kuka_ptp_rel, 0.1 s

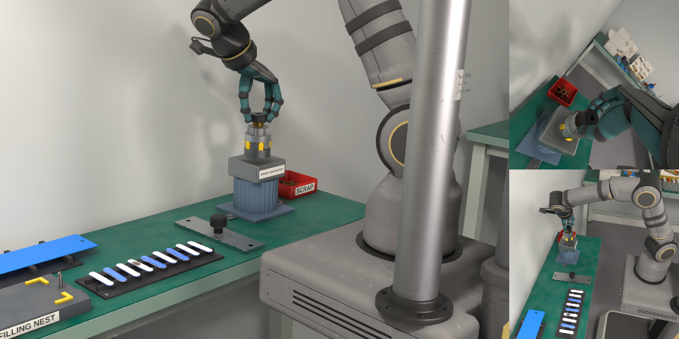R joints -27 22 -28 96 -28 74 109, 468 -83 987, -1 0 -100, -16 -99 0, 27, tips 14 18 104, 20 58 106, 4 58 106. Torso joints 520. Base. Camera -483 821 1264, 70 -66 -28, -68 -73 3

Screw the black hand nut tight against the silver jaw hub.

PTP_REL {A1 -0.07, A2 -0.40, A3 0.07, A4 0.51, A5 -0.43, A6 -0.60, A7 -0.56}
GRIP(14.3)
SET_thumb({thumb_x 0.0, thumb_y -5.1, thumb_z 1.0})
SET_index({index_x 0.1, index_y 3.1, index_z 1.0})
SET_middle({middle_x 0.0, middle_y 3.2, middle_z 1.2})
